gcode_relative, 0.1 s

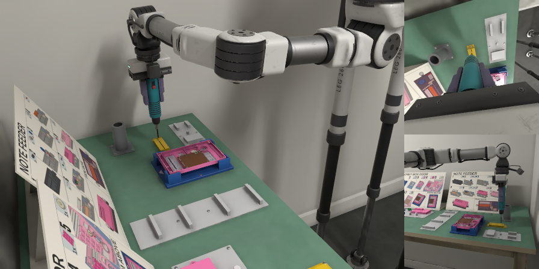R 641 -385 151, 0 0 -100, -99 11 0, 35. Base. Camera 1020 557 581, -43 -76 -48, -86 51 -5

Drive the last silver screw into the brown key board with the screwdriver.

G91 G1 X-0.8 Y-0.6 Z-2.0 A0.0 B0.0 C0.0 S25.0
